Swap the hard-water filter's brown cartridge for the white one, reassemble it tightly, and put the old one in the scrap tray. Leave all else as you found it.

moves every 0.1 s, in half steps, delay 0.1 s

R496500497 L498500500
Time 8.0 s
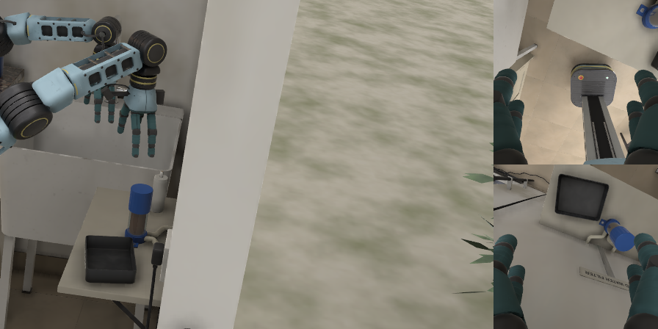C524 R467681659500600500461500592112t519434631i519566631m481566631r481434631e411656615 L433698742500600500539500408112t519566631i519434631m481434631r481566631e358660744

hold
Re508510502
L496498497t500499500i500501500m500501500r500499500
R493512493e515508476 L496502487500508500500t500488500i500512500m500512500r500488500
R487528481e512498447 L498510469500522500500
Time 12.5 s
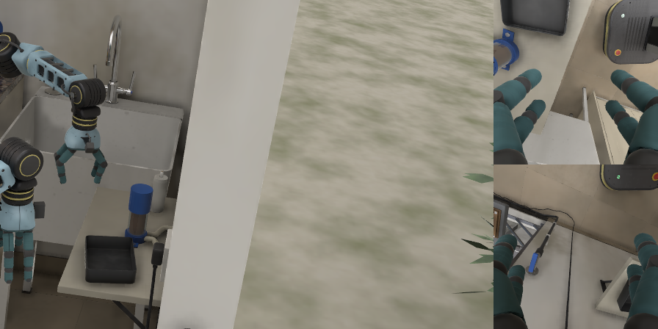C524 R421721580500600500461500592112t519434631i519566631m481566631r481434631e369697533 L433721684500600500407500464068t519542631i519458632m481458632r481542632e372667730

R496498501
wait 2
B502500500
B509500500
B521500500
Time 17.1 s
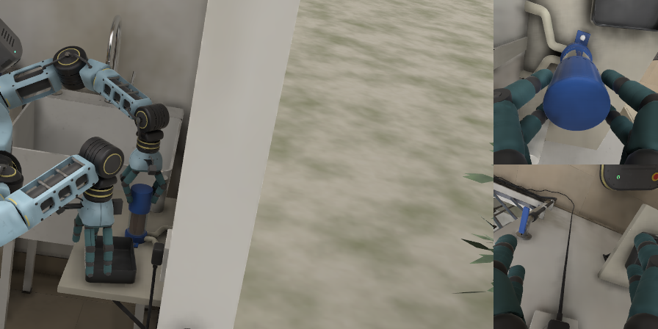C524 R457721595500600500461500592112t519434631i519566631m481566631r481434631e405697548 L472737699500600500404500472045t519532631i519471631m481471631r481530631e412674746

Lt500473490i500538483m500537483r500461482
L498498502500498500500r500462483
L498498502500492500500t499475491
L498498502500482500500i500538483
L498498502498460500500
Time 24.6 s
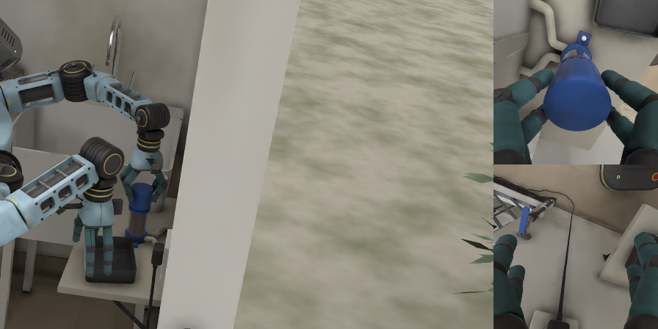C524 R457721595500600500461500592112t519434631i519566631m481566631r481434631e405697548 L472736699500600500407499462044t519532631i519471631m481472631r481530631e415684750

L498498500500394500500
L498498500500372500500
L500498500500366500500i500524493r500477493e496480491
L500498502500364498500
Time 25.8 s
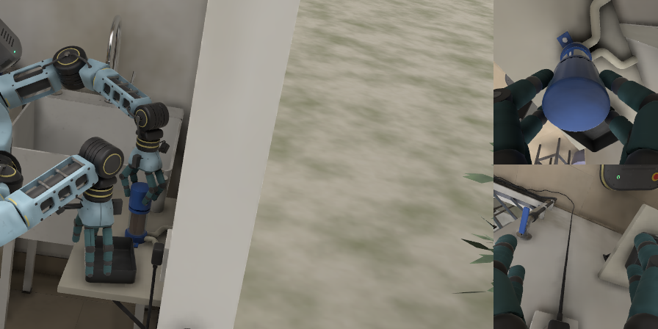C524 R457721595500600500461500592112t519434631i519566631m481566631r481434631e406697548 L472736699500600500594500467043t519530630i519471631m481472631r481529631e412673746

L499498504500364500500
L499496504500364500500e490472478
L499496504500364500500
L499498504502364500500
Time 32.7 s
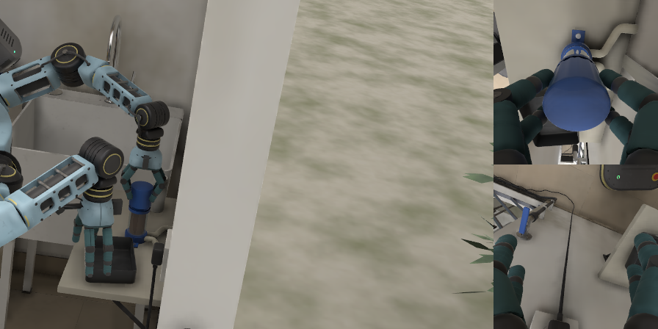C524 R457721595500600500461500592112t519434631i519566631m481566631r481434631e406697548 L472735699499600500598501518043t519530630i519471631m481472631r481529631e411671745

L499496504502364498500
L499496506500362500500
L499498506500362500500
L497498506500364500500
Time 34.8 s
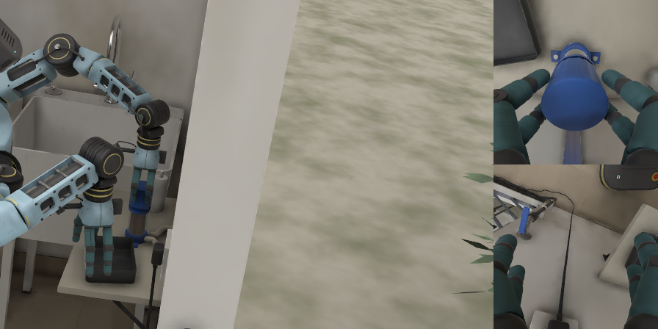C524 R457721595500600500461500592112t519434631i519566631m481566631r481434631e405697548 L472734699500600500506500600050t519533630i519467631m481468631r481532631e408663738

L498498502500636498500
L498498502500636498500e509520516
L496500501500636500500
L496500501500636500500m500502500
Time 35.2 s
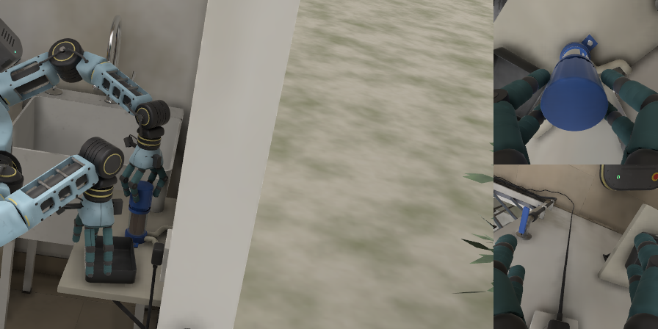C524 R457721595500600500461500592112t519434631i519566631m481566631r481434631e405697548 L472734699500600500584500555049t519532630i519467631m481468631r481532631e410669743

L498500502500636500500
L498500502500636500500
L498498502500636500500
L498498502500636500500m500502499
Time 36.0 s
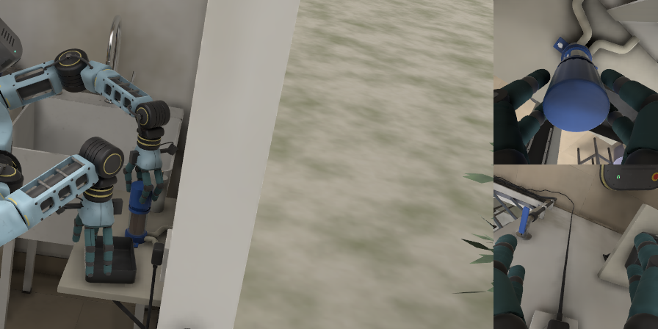C524 R457721595500600500461500592112t519434631i519566631m481566631r481434631e405697548 L472734699499600501555501416049t519532630i519467631m481469630r481533631e413676747

L498498502498636500500
L498498502500636500500
L498500502500636498500e504514503
L498500502500636498500
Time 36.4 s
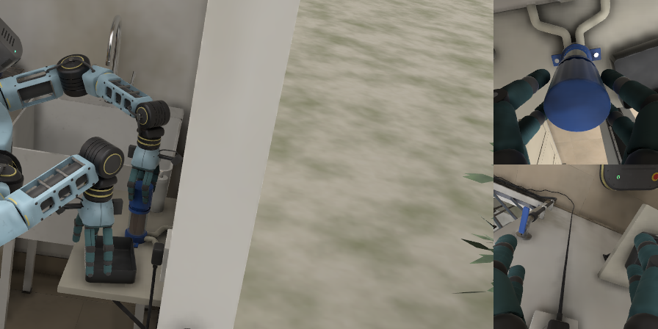C524 R457721595500600500461500592112t519434631i519566631m481566631r481434631e405697548 L472734699500600500474500403049t519532630i519467631m481470630r481533631e414680749

L496498501500636500500m500500501
L496498501500628500500
L498500502500590500500m500499500
Lt500501500
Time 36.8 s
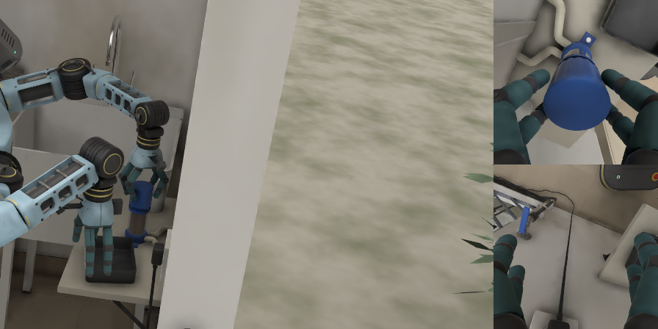C524 R457721595500600500461500592112t519434631i519566631m481566631r481434631e406697548 L472734699500600500411500453049t519532631i519467631m481469631r481533631e414682750

hold
L496500499500502500500
hold
Lt499495501i500506500m500504501r500494501
L498498502500498500500t499489501i500511500r500489501
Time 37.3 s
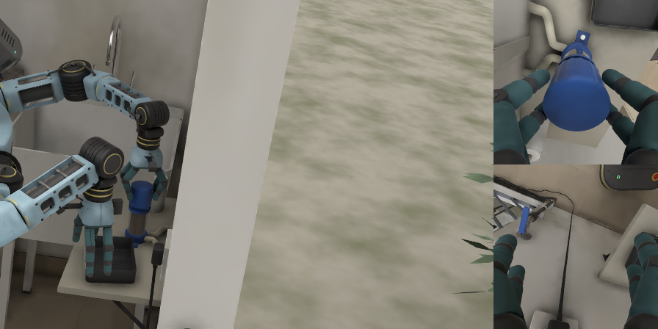C524 R457721595500600500461500592112t519434631i519566631m481566631r481434631e406697548 L472734699500600500404500472050t519533631i519467631m481469631r481533631e415683750

L498498502500496500500i500507500m500505500r500494500
L498498502500492500500t500498499i500505499m500506499r500495499
L500500502500488500500t500493497i500515496m500516496r500486496
L500500502500476500500t500487495i500524492m500524492r500478492
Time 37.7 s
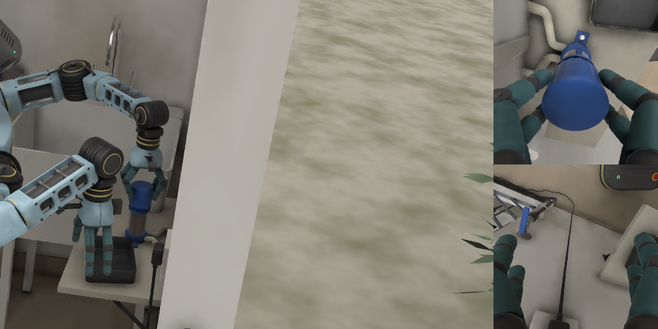C524 R457721595500600500461500592112t519434631i519566631m481566631r481434631e406697548 L472734699500600500405500470044t519530632i519469632m481470632r481530632e415683750

L498498502500460500500t500484495i500524492m500524492r500476492
L498496502500428500500t500485496m500522493
L498496502500396500500i500522493e495482495
L498496502500374498500
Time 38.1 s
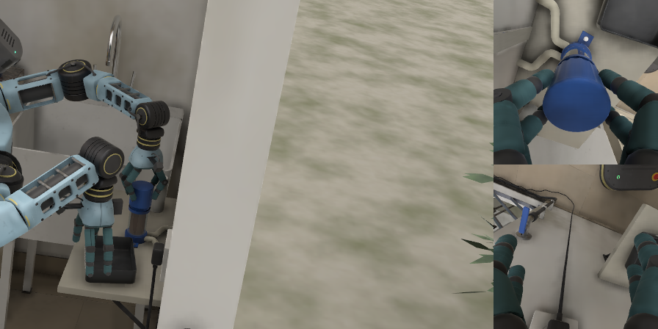C524 R457721595500600500461500592112t519434631i519566631m481566631r481434631e405697548 L472734699500600500419500442042t519529630i519472631m481472631r481529631e414682750

L498494502500366498500
L498494502500364500500
L498494502498362500500
L498494502498362498500e494476491
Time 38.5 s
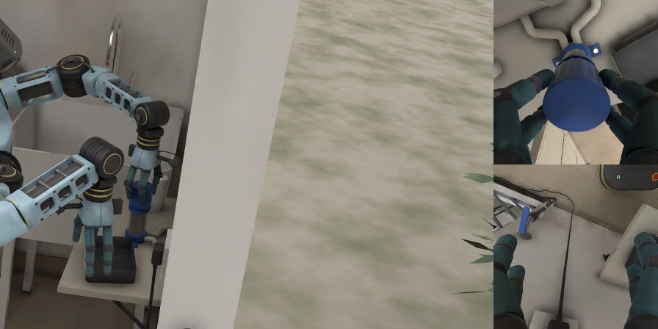C524 R457721595500600500461500592112t519434631i519566631m481566631r481434631e405697548 L472734699499600500487500401042t519529630i519472631m481472631r481529631e414679749

L500494502500364498500
L500494502500364500500
L500492502500364500500
L500492502500364498500
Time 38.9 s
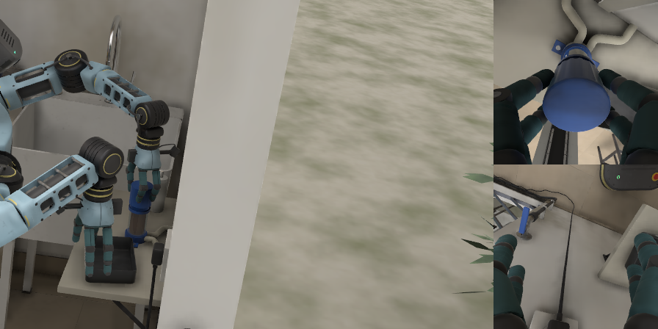C524 R457721595500600500461500592112t519434631i519566631m481566631r481434631e406697548 L472734699500600500556500417042t519529630i519472631m481472631r481529631e413676747

L500492502500364498500
L500492502500364498500e491472482
L499492504500364500500e492470480
L499492504500362500500
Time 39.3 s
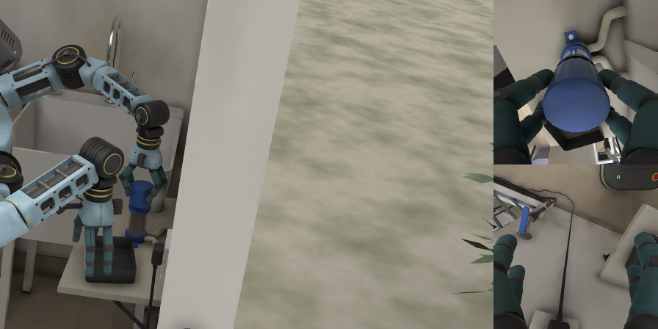C524 R457721595500600500461500592112t519434631i519566631m481566631r481434631e406697548 L472734699500600500600500497042t519529630i519471631m481472631r481529631e411671745

L499492504500362500500
L499492504500364498500
L499490504500364498500
L497490504500364500500
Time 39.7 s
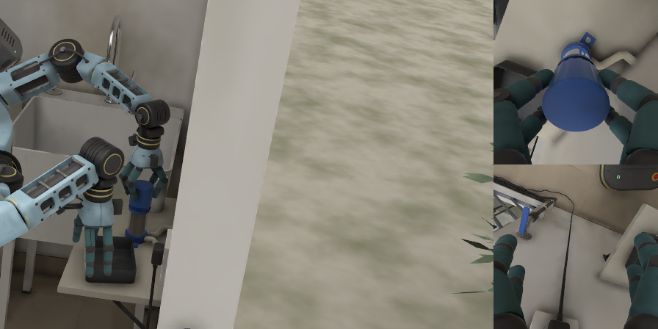C524 R457721595500600500461500592112t519434631i519566631m481566631r481434631e405697548 L472734699500600500576501565042t519529630i519471631m481472631r481529631e410667743

L497490504500364500500
L497490504502364500500e488472465
L497490504502370500500e489474463
L497490504500410500500
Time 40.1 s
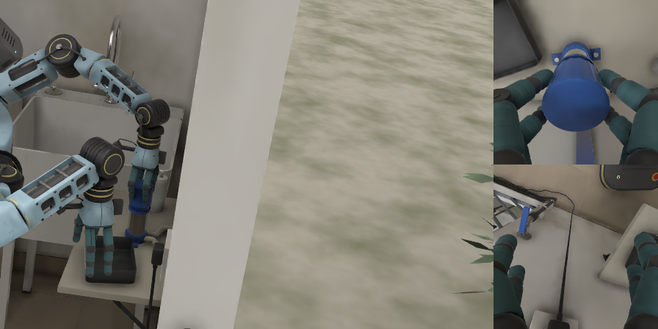C524 R457721595500600500461500592112t519434631i519566631m481566631r481434631e405697548 L472734699500600500503500600042t519529630i519471631m481472631r481529631e408663739

L497492504500454500500
L498498502
hold
hold
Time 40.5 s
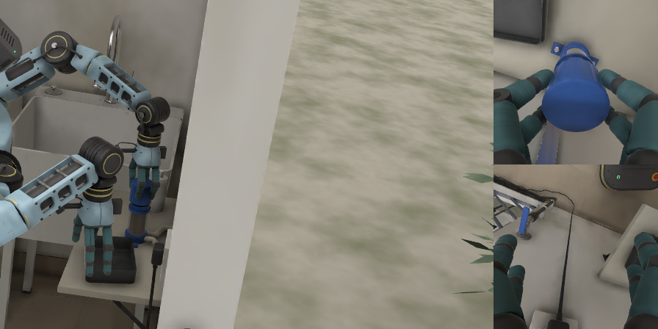C524 R457721595500600500461500592112t519434631i519566631m481566631r481434631e405697548 L472733699500600500463500593042t519529630i519471631m481472631r481529631e407661736

L496480499500502500500
L496460501500506498500
L494434501500508498500
L484422501500512500500
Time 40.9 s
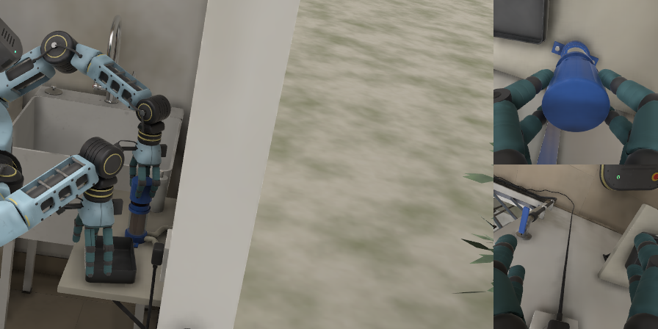C524 R457721595500600500461500592112t519434631i519566631m481566631r481434631e405697548 L472730699500600500464500593042t519529630i519471631m481472631r481529631e406660735

L452434505500516500500
L421460507500520500500
L402500512500524500500
L402534512500526502500
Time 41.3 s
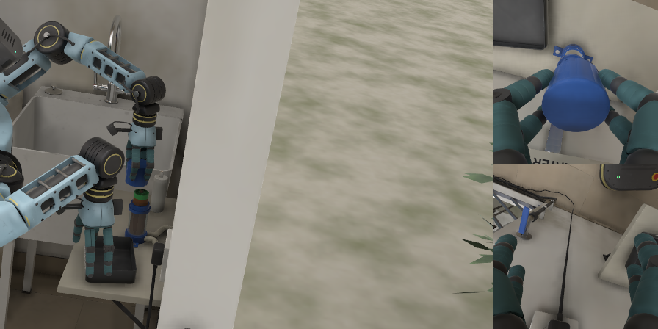C524 R457721595500600500461500592112t519434631i519566631m481566631r481434631e405697548 L466719700501600500473500596042t519529630i519471631m481472631r481529631e400654739

L425572510500526502500
L450598507500524502500
L471612504500520502500
L479612502500518502500
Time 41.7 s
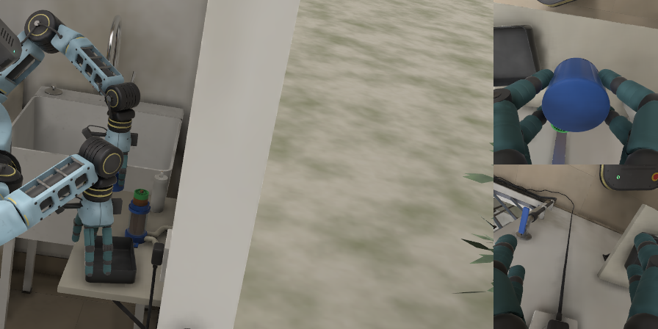C524 R457721595500600500461500592112t519434631i519566631m481566631r481434631e405697548 L452729701501600500488500599042t519529630i519471631m481472631r481529631e394652746

L484604501500514500500
L487594502500512500500
L491576502500508500500
L496554501
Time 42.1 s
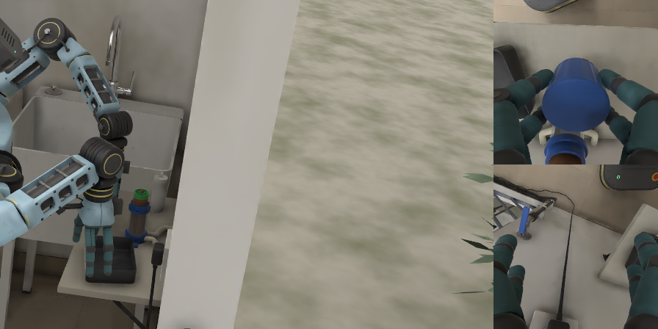C524 R457721595500600500461500592112t519434631i519566631m481566631r481434631e405697548 L450748701500600500498500600042t519529630i519471631m481472631r481529631e399657746

L498530502m500523492
hold
hold
hold
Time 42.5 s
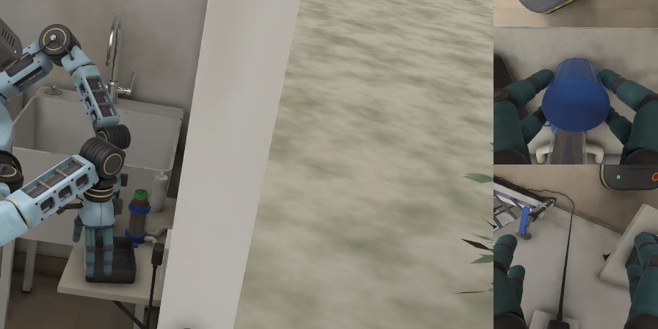C524 R457721595500600500461500592112t519434631i519566631m481566631r481434631e405697548 L449756701500600500500500600042t519529630i519471631m481472631r481529631e402659745

hold
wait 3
L500498500
hold
hold
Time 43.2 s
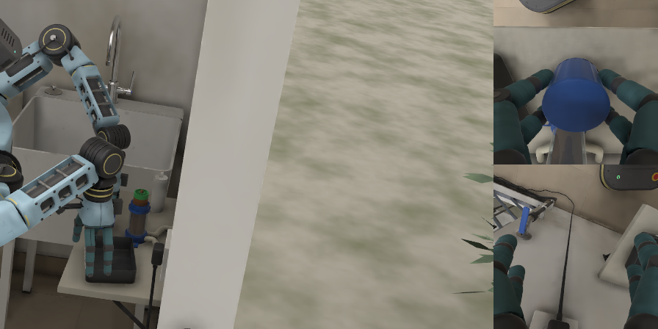C524 R457721595500600500461500592112t519434631i519566631m481566631r481434631e405697548 L450756701500600500499500600042t519529630i519471631m481472631r481529631e402659745

hold
L496508501
L496514501
L495520503500502500500
L498522502
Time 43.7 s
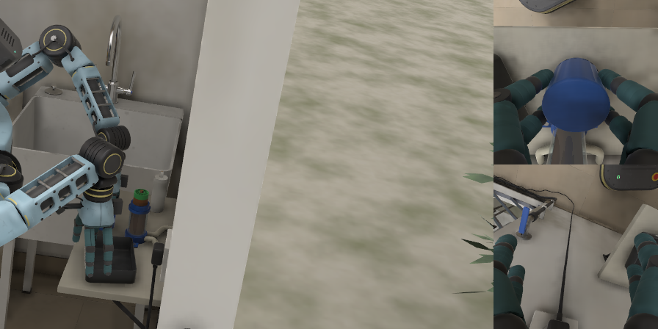C524 R457721595500600500461500592112t519434631i519566631m481566631r481434631e405697548 L449757701500600500500500600042t519529630i519471631m481472631r481529631e403660745

L498522502
L498518502
L496510501498500498500
L496504501
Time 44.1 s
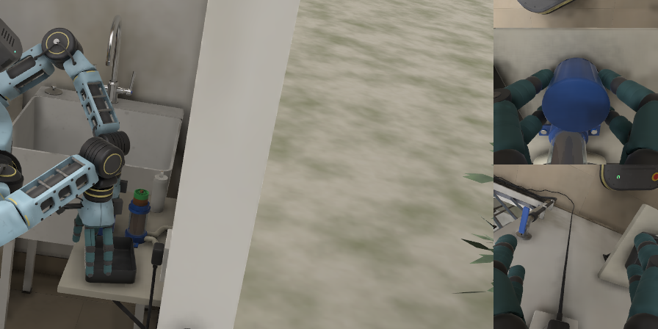C524 R457721595500600500461500592112t519434631i519566631m481566631r481434631e405697548 L450761702499600500500500600042t519529630i519471631m481472631r481529631e404661745

hold
hold
L500500502500498500500t499490498i501518495m501517495r501483495
L500500502500496500500t500497500i500506499m500506499r500494499
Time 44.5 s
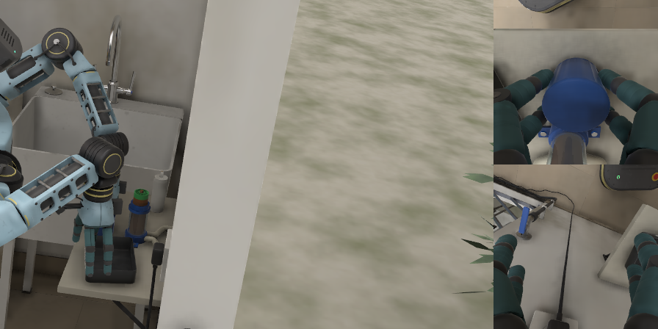C524 R457721595500600500461500592112t519434631i519566631m481566631r481434631e405697548 L449761702500600500500500600042t519529630i519471631m481472631r481529631e404661745

L498500502500494500500t500501500i500499500m500499500r500501500
L498496502t500503500i500497500m500497500r500503500
L498478500t500503500i500497500m500497500r500503500
L498456500
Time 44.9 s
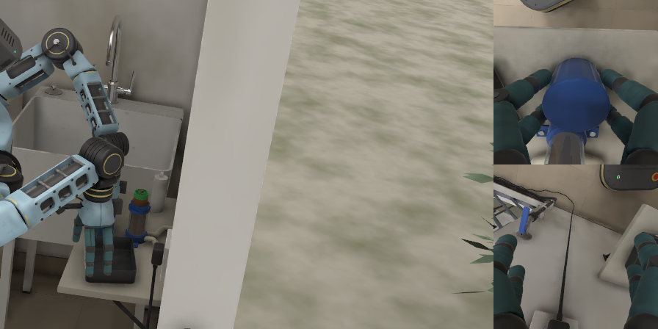C524 R457721595500600500461500592112t519434631i519566631m481566631r481434631e405697548 L449760702500600500498500600048t519532631i519468631m481469631r481532631e404661745

L498422500500502500500
L500396500500504500500i500499500m500498500r500501500
L502378500i500499500
L508372502
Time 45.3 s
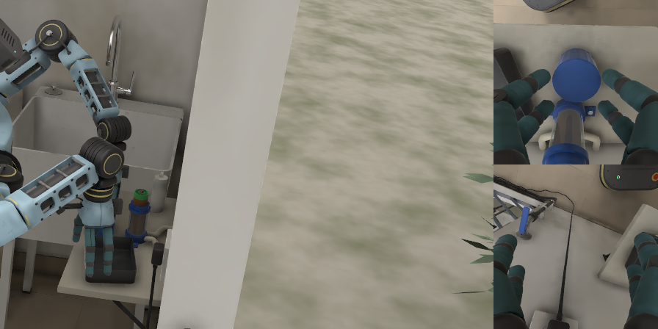C524 R457721595500600500461500592112t519434631i519566631m481566631r481434631e405697548 L450747702501600500499500600049t519533631i519467631m481468631r481533631e400657747

L529382499t499501500i500499500r500501500
L556398495m500499500
L583436490
L598472488
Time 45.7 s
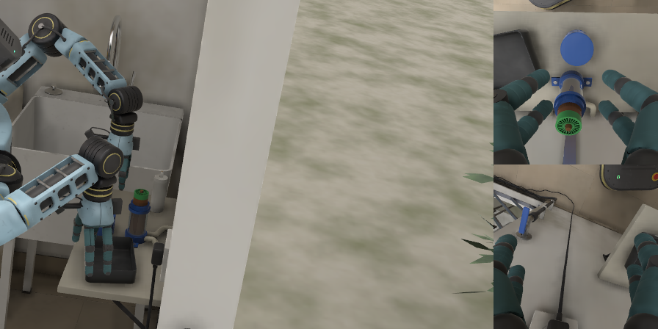C524 R457721595500600500461500592112t519434631i519566631m481566631r481434631e405697548 L456727701500600500499500600051t519534631i519467631m481467631r481534631e396654747

L587496490500502500500
L566504495
L535504497
hold
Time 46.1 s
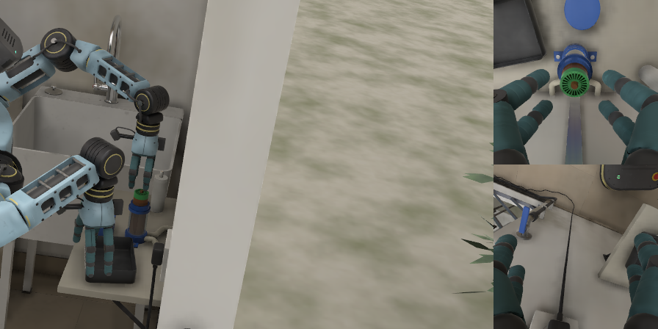C524 R457721595500600500461500592112t519434631i519566631m481566631r481434631e405697548 L471725699499600500500500600051t518534631i519467631m481467631r481534631e405660739

hold
L498500502
hold
L498502502t500494500i500505500m500505500r500495500
L498516502t500490500
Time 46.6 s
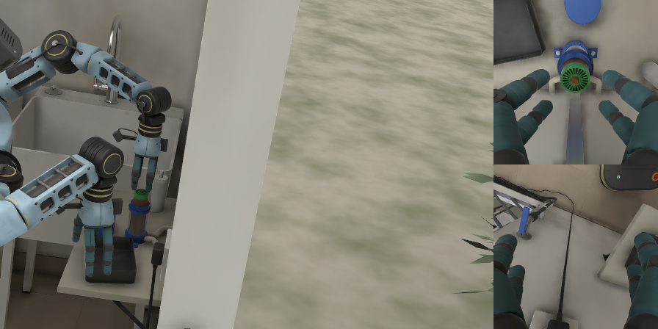C524 R457721595500600500461500592112t519434631i519566631m481566631r481434631e405697548 L472726699500600500500500600051t518534631i519467631m481467631r481534631e406661738

L498532502t500495500i500505500r500495500
L498544500t500496500i500505500m500505500r500495500
L498550500t500498500i500505500m500504500r500495500
L498548500m500504500r500495500
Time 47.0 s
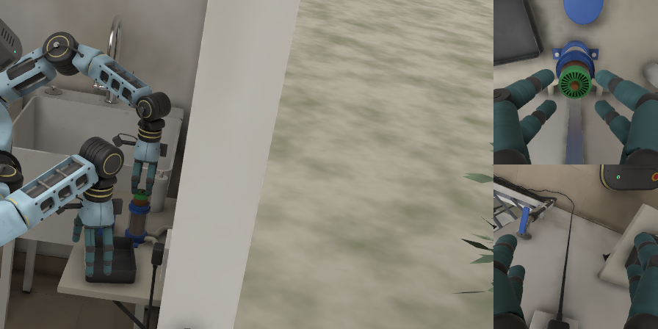C524 R457721595500600500461500592112t519434631i519566631m481566631r481434631e405697548 L472730699500600500500500600039t518527631i519472631m481471631r481529631e407663739

L498542502t500498499i500504499m500504499r500496499
L496526501t500493499i500510498m500510498r500490498
Lt500499500i500503500m500502500r500497500
Lt500496500i500507499m500507499r500493499
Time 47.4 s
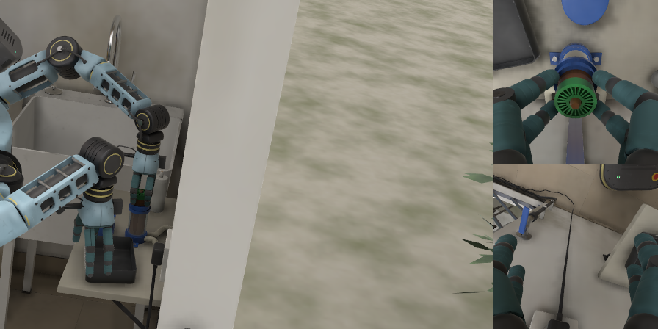C524 R457721595500600500461500592112t519434631i519566631m481566631r481434631e405697548 L472738699500600500500500600029t518523630i519477630m481477630r481523630e409665739

Lt500503501i500496501m500496501r500504501
hold
Li500495501r500505501
Lt500496501i500504501m500503501r500496501
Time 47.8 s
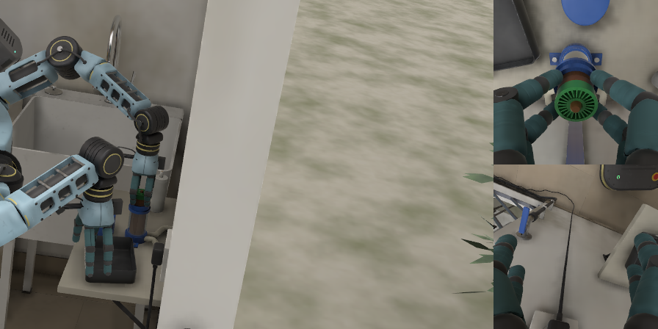C524 R457721595500600500461500592112t519434631i519566631m481566631r481434631e405697548 L472738699500600500500500600028t518522631i519478631m481478630r481521631e409665739

Lt500495500i500504500r500496500
Lt500495500i500505500r500495500
Lt500494500i500506500m500505500r500495500
Lt500499500m500505500r500495500
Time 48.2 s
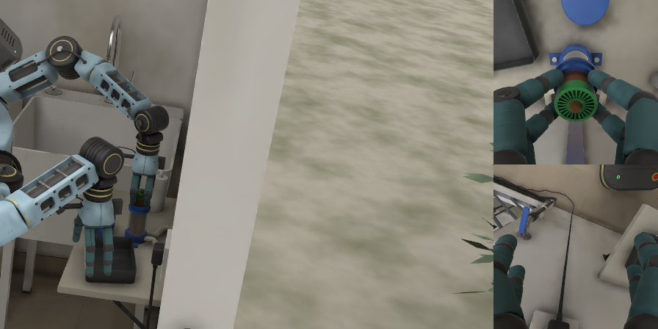C524 R457721595500600500461500592112t519434631i519566631m481566631r481434631e405697548 L472738699500600500500500600022t518519631i519480631m481480631r481519631e409665739

Lt500499499i500502499m500502499r500499499
Lt500494498i500509497m500509497r500492497
Lt500489496i500515494m500515494r500485494
L498494502i500514495m500514495
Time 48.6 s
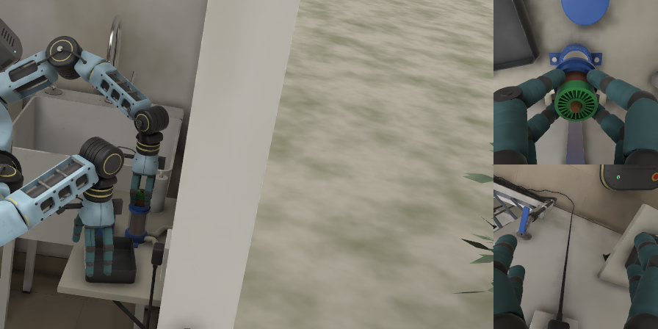C524 R457721595500600500461500592112t519434631i519566631m481566631r481434631e405697548 L472738699500600500500500600019t519517631i519483631m481482631r481518631e409665739

L498478502
L498454502t500492497i500513495r500487495e490484490
L496428501
L496408499t500491497i500514494m500514495r500487495
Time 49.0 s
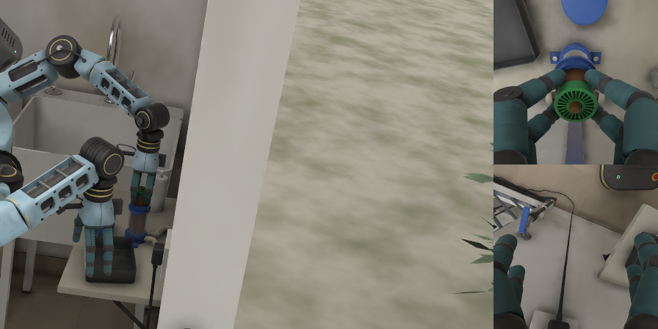C524 R457721595500600500461500592112t519434631i519566631m481566631r481434631e405697548 L472735699500600500500500600017t519516631i519483631m481483631r481516631e408664739

L496396499t500492497i500513495m500512495
L495398495502498500500i500514494m500513495
L485416471t499490497i500516494m500515494r500485494
L475442442t499489496i500518493m500517493r500483493
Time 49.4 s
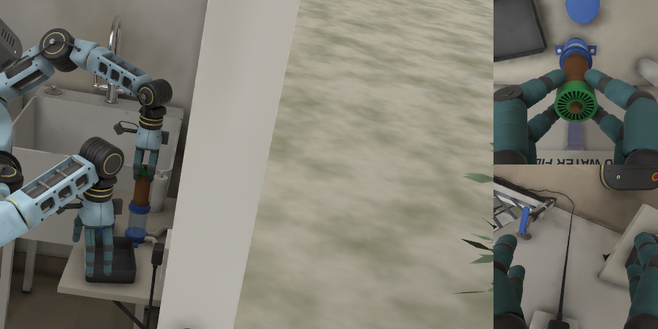C524 R457721595500600500461500592112t519434631i519566631m481566631r481434631e405697548 L472718699500600500500500600017t519516630i519483631m481483631r481516631e405659736

L466476412i500519492m500518492r500482492
L461506397
L460536392
L461556399
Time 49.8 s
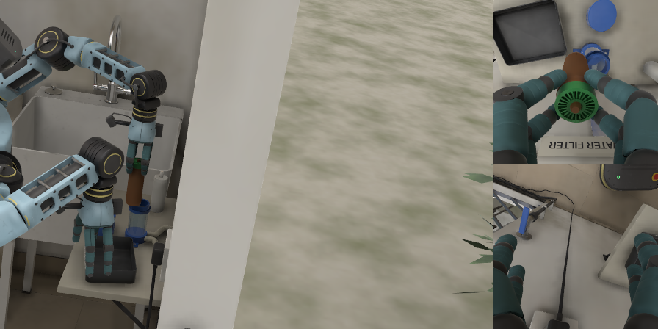C524 R457721595500600500461500592112t519434631i519566631m481566631r481434631e406697548 L467713683500600501499499600016t519516631i519484631m481484630r481516630e404657726

L464570414
L470576433e519524473
L482568458e522526490
L490552480e522526504
